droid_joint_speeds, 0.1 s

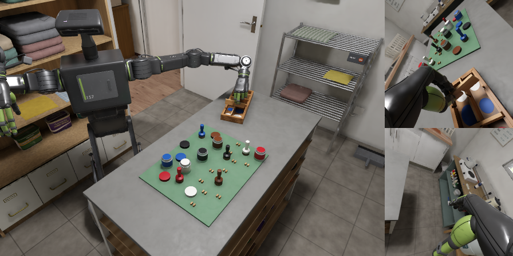R joints 125 64 -81 113 -88 97 -130, 410 -270 381, 0 0 -100, 100 0 0, 96, tips 15 -12 123, 21 106 124, 4 106 125, -13 107 122, -28 104 102. L joints 104 109 -103 46 127 -92 -104, 165 724 98, 11 2 -99, -77 63 -7, 0, tips 16 -39 124, 23 -54 125, 6 -53 125, -10 -43 56, -22 -42 51. Torso joints 422. Base. Camera 1272 53 908, -74 26 -62, 34 94 0

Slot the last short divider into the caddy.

[0.00, 0.00, 0.00, 0.00, 0.00, 0.00, 0.00, 0.00, 0.000, 0.000, 0.000, 0.000, 0.000, 0.000, 0.000, 0.000, 0.000, 0.000, 0.000, 0.000, 0.000, 0.000, 0.000, 0.06, 0.00, -0.16, -0.03, 0.07, 0.05, -0.08, 1.00, 0.000, 0.000, 0.000, 0.000, 0.000, 0.000, 0.000, 0.000, 0.000, 0.000, 0.000, 0.000, 0.000, 0.000, 0.000, 0.000, 0.000, 0.000, 0.00]
